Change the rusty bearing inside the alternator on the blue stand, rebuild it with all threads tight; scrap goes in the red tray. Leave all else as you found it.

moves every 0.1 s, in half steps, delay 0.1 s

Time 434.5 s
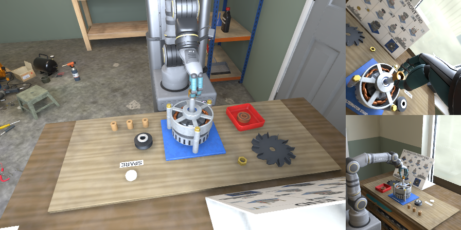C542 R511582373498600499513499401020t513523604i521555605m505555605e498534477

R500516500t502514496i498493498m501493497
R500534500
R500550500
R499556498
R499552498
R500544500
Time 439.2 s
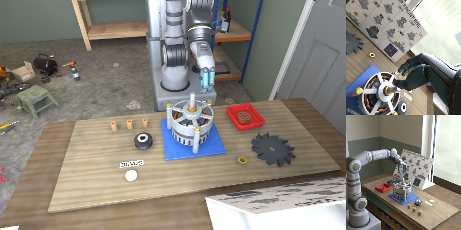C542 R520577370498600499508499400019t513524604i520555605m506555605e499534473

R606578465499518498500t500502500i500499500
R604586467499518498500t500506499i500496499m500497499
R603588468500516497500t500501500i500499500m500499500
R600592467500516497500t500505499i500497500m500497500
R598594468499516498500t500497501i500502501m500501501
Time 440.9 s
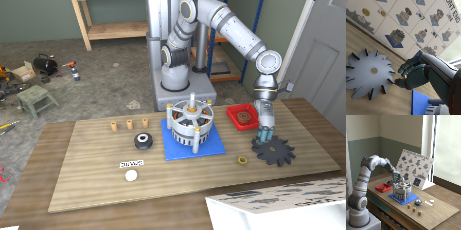C542 R562614357500600500483500401015t513526605i520553605m505553605e516544441

R500526500
R500542500
R500550500
R500548500
R500540500
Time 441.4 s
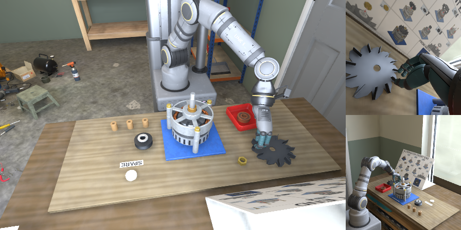C542 R563620357500600500483500401015t513526605i520553605m505553605e517545440

R498530501
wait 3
R499504498
Rt500499500
Rt500502500i500498500m500497500
Rt500505500i500495500m500495500
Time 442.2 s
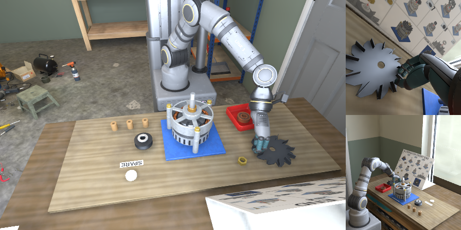C542 R563625357500600500483500401015t513526604i520553605m505553605e519546439

Rt500504500m500495500
Rt500505500i500495500m500495500
Rt500506500i500495500m500495500
Ri500495500m500495500
Rt500507500i500494500m500495500
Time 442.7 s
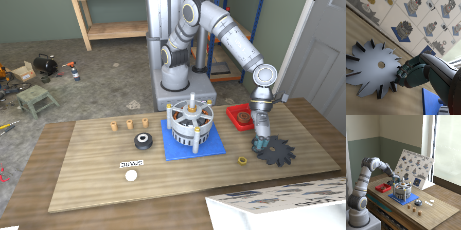C542 R563624357500600500484500401005t513529605i520547606m505546606e519546439

Rt500507499i500499499m500499499
Rt502521491i497491495m499491494
Rt506536477i495482490m498482488
Rt509543464i493476485m497477483
hold
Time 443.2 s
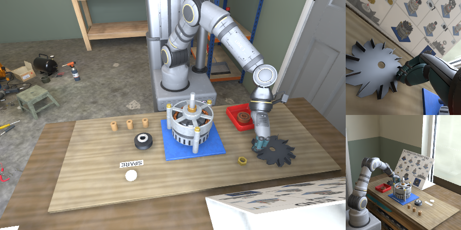C542 R563625357500600500483500401000t513536604i519544605m505544605e519546439

Rt508541466i494476485m497477483
hold
Ri494477486
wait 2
R497500500495500489500
R494500499488500477500
R493498500482500468500
R494496502481500467500
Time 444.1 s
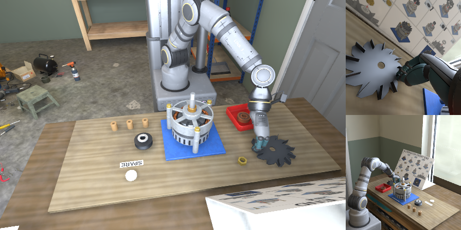C542 R563625357504600497483497401000t512536603i519543605m505543604e518545440

R495486504487500475500
R497472502
R497444502497500492500
R493420500
R476404505499498498500
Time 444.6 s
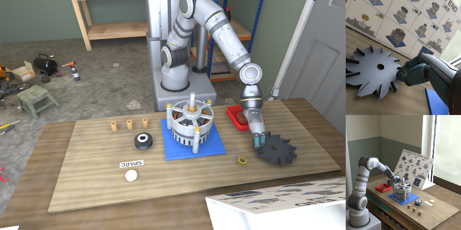C542 R563621357519597488483492402000t513536603i519544605m505543604e515541445

R454402508500494500500
R426406514500490500500
R405410519502488499500
R392412521502486499500
R385412522502484499500t507541467i494476485m497478485
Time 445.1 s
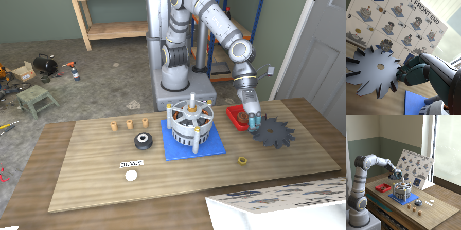C542 R553603359520597489487491401000t513536603i519544605m505543604e506536455

R385414522500484500500
R383414523500484500500
R383414523500484500500
R383416523500484497500
R378426522500482497500
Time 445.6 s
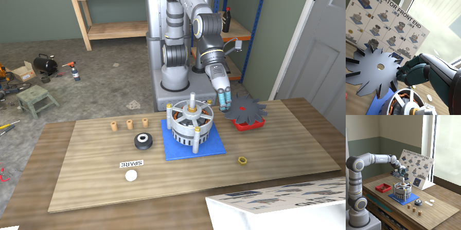C542 R530586363520597491497491400000t513536603i520544605m505543604e500534470

R373440523500482497500
R376458523500482500500
R386476520500484500500
R413498516500488500500
R441516511
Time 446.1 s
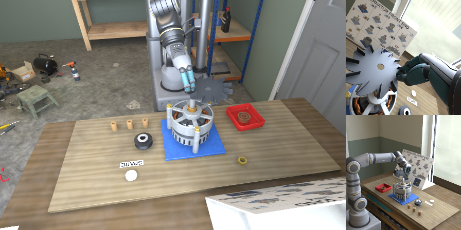C542 R506575368522597493509491401000t513536603i520544605m505543604e497534475

R469520505502496499500
hold
hold
R497500500
hold
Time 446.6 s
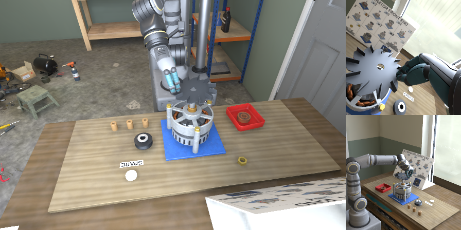C542 R498577370523597494512491401000t513536603i520544605m505543604e496534475

hold
R500500500500500500500
R500504503500500503500
R501506504t506540468
R501510504
R501510502
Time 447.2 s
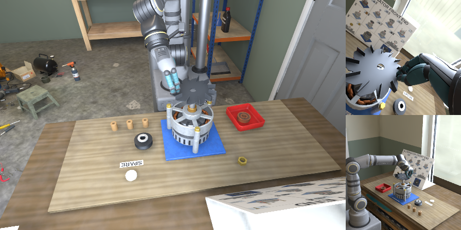C542 R498578370521598494512491401000t513536603i520544605m505543604e496534475

R500512500
R499514498
R499514498
R499514498
R499514498
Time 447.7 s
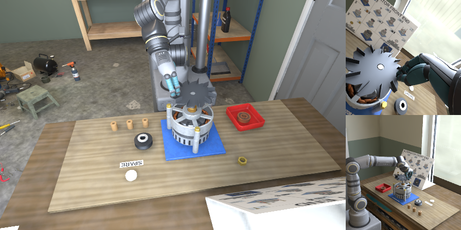C542 R498581370521598494512491401000t513536603i520544605m505543604e496534475

R500514500
R500512500
R500512500
R499512498
R499514498
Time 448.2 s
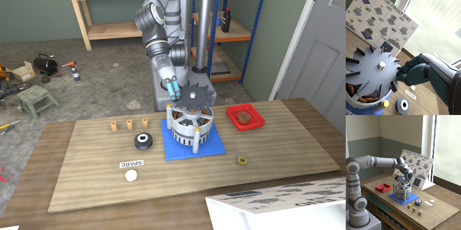C542 R498584370521598494512491401000t513536603i520544605m505543604e496534475

R499514498
R500512500
R500512500
R500512500
R499514498
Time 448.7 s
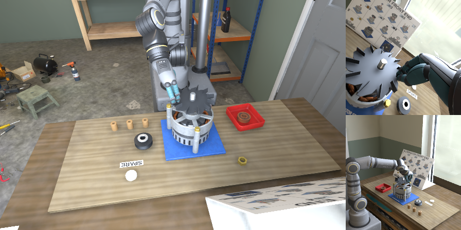C542 R498587370521598494512491401000t513536603i520544605m505543604e496534475

R499514498
R499514498
R500512500
R500512500
R500514500
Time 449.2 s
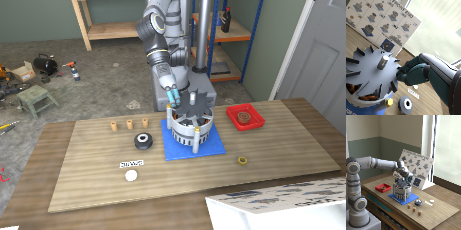C542 R498590370521598494512491401000t513536603i520544605m505543604e496534474

R499514498
R499510498
R497506500
hold
hold
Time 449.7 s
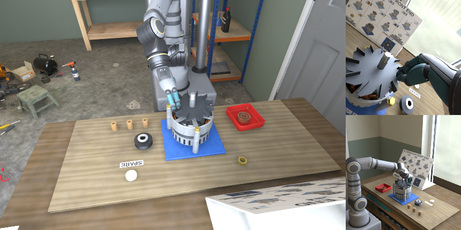C542 R498592370521598494512491401000t513536603i520544605m505543604e496534474

hold
R500498500
R500500500500500500500t503533479i495481489m498483489
Rt500512495i498493497m499494497
Rt500499500i500501500m500501500
Rt500499500
Rt500499500i500502500m500502500
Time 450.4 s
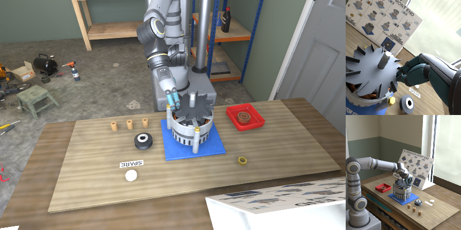C542 R498593370521598494512491401000t512534604i519544605m505543604e496534474

Rt500499500i500502500m500502500
Rt500495500i500506500m500506500
Rt501491500i500508500m500508500
Rt501490500i500506500
Rt501491500
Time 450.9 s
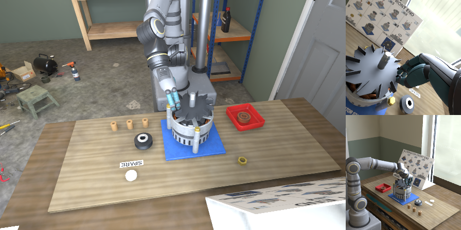C542 R498592370521598494512491401008t512530604i520550605m505550605e496534474

Rt500494500
hold
Rt500506499i500497499m500498499
Rt501520495i499491497m500493497
R499496498t503532487i498485494m499486494
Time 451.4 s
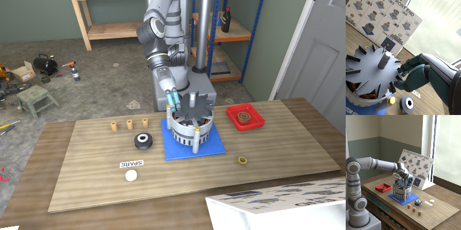C542 R498592370521598494512491401018t513522604i520553605m505553604e496534474

R499486498t505534482i498484493m499485493
R499474498t503519490i499490496m500491496
R499466498t501512495i498492498m500494498
R499466498t500505498i498495499m500497500
R497474500t498500500i499498499m499500500
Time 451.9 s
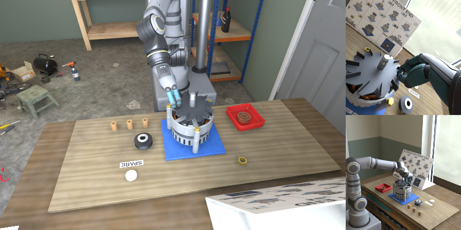C542 R498590370521598494512491401000t515538601i520547604m506546602e496534475

R496484498t498497501i500500499m500502501
Rt498498501i500499500m500500501
Rt499489503i501507502m501506502
Rt499490503i501507502m500506502
hold
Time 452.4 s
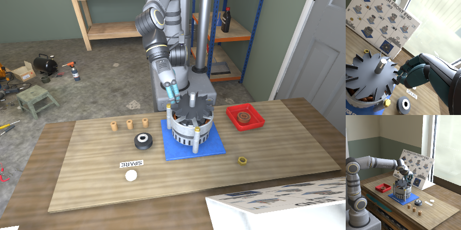C542 R498586370521598494512491401002t513533603i519547604m505548604e496534475

Rt500496501
Rm500501500
R500488500t500495500i500504500m500505500
R500466500t500490500i500510500m500510500
R493446497500500503500t500485500i500515500m500515500
